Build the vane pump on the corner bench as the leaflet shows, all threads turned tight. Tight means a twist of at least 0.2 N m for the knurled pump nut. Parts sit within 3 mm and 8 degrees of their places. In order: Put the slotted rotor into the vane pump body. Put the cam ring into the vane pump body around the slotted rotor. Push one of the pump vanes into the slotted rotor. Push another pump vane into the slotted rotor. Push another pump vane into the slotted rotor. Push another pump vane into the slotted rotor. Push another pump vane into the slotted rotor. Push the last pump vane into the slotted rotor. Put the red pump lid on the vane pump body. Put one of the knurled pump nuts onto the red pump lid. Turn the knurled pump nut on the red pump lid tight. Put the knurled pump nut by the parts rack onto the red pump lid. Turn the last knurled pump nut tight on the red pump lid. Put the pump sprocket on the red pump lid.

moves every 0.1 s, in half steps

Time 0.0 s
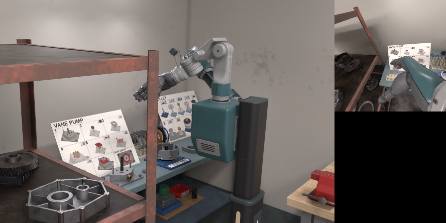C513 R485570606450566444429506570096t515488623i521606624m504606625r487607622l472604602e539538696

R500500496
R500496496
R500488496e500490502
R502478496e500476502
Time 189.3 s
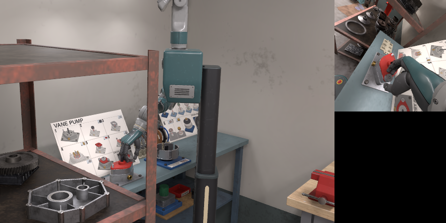C513 R466654657500600501429500429033t515523624i524571626m506570625r490541560l478540554e508600752

R498500500500394498500t500503500i500499499m500499500r500499507l501499507
R502500494500396498500t500506499i500496499r500500505
R510500486500398498500t501512498i499493499m502498500r500500501l501500502
R502500488502400500500t502518495i499490498m500495498r500500497l501500497
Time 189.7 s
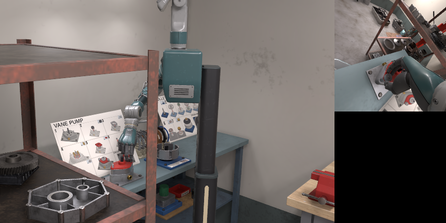C513 R466654657499600501496501400022t516529623i523566624m506567625r490540565l479539558e487586758

R500500494502398498500t501516495i499491498m499493497r500500497l501500497
R500498496500396498500t499495501i501504501m500503501r500500502l500500502
R502498492500392498500t498493502i501505502r500500502l500500503
R504500492502390498500t497492502i501506502m501506503r500500502l500500502
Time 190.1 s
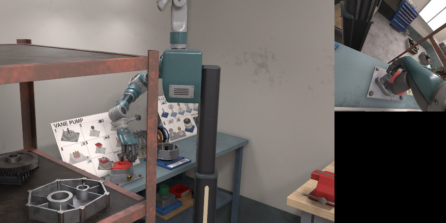C513 R466654657499600500557500418024t516528624i524567625m506567625r490540565l479539559e468580750

R506500494502390498500t499496501i500502501m500502501r500500501l500500501
R506500498502390498500t500507500i500494500m500495500
R504500498502388500500i500492499r500500501e429496409
R504500498502412500500t500508499i500492499m500494499
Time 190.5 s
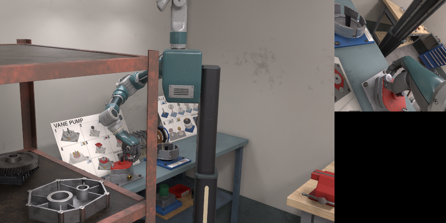C513 R466654657499600499598500482022t515527625i524565626m506565625r490540566l479539559e453580734

R502500496504454500500t500501500i500493500m500495500
R504500498t500500499i499499500m500495500
Rm500495500
Rt500509498i499495498m500499499
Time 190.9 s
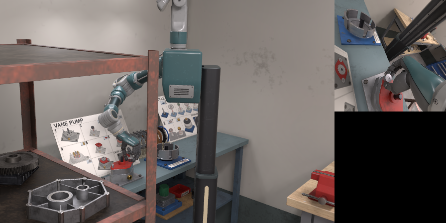C513 R467654657500600500600500502020t516526625i524562626m506560626r490540566l479539560e449580729

Rt501518496i499492498m500497498r500501498l500500498
R500500498500506500500t501523494i499489497m500494497r500500497l501500497
R502500498500536500500t501523493i498488496m499492496
R502500498500568500500r500500497l501501497
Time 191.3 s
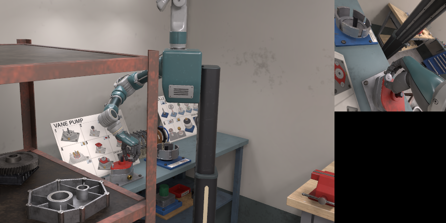C513 R466654657500600501599500485016t515530625i525561626m506561625r490540563l479539557e451580731

R502498498498584500500t502523492i497487495m499491495r500500497
R502498498498588502500t503521493i497488496m500492496l500500498
R502498496498590502500t504523492i497488496m500491496r500500497l500500498e559494567
R500498496500590500500l500500498
